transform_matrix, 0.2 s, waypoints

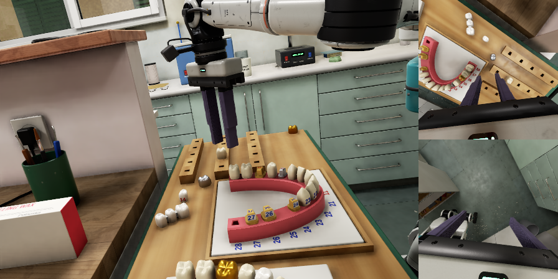R 407 -374 262, 0 0 -100, 0 -100 0, 128. L 349 523 111, -1 0 -100, 99 -13 -1, 40. Base. Camera -113 957 322, 72 -62 -31, -68 -72 -16
right matrix: 1.000 0.000 0.000 0.407 0.000 -1.000 -0.001 -0.374 0.000 0.001 -1.000 0.262; gripper: 0.128
left matrix: 0.126 0.992 -0.006 0.349 0.992 -0.126 0.001 0.523 0.001 -0.006 -1.000 0.111; gripper: 0.040
base: 0.000 0.000 0.000

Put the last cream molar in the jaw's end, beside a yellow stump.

right matrix: 1.000 0.000 0.000 0.407 0.000 -1.000 0.000 -0.375 0.000 0.000 -1.000 0.261
left matrix: -0.297 0.955 0.001 0.386 0.955 0.297 -0.005 0.497 -0.006 0.000 -1.000 0.110
